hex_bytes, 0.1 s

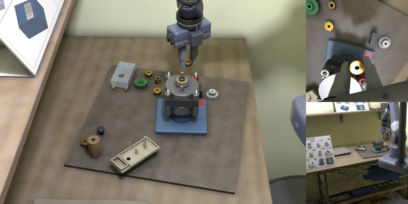R 80 789 1082, -1 100 0, 88 0 48, 24. Camera 942, -1 65 76, 100 2 0

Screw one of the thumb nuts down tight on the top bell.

76E7E97B97F87FD698FE9
